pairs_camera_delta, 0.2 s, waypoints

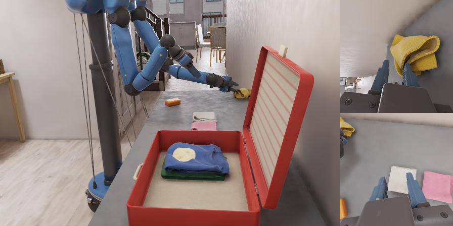R 136 -197 1558, 66 65 38, 23 30 -92, 40. L 423 -164 1974, 76 17 62, -16 98 -8, 30. Base. Camera 574, -4 -95 -32

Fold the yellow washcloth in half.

R: position x=+0 y=+1 z=+0 rotation rx=+0.1 ry=+0.3 rz=+0.5 | L: position x=+0 y=-3 z=-1 rotation rx=-0.2 ry=+0.1 rz=-0.4 | base forward=+0 left=+1 turn_left=+0.0
